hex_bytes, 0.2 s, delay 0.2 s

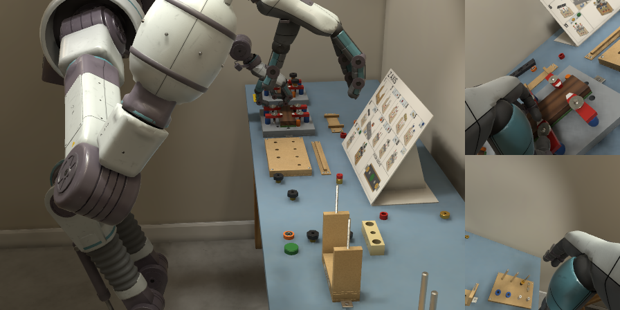R 120 345 1015, 1 100 1, 97 -1 -24, 119, tips 21 -14 152, 30 130 154, 6 130 155. L 124 837 2208, 2 100 5, -99 1 13, 17, tips 25 -32 133, 26 -84 135, 9 -54 91. Base. Camera 1696, -1 42 91, 100 3 0

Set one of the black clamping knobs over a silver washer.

8008008008008008000008008008008008008008008008007FA7FF795800800800DB580080080080080080080080180E800800800
